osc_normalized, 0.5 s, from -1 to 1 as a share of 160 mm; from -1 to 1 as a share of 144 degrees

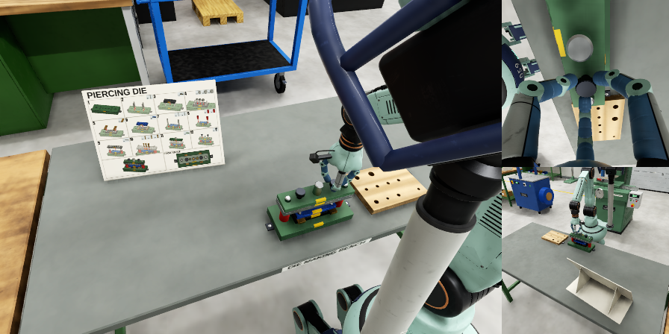R 291 34 146, 1 0 -100, 79 -61 0, 26, tips 0 -20 146, 20 8 146, -19 10 146. Base. Camera -116 460 759, 64 -25 -73, -34 -94 3

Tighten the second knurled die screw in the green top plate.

[0.000, -0.001, -0.008, -0.001, 0.000, 0.206, 0.86, 0.000, 0.028, 0.000, -0.038, 0.005, 0.000, 0.021, -0.017, 0.001, 0.000, 0.000, 0.000]
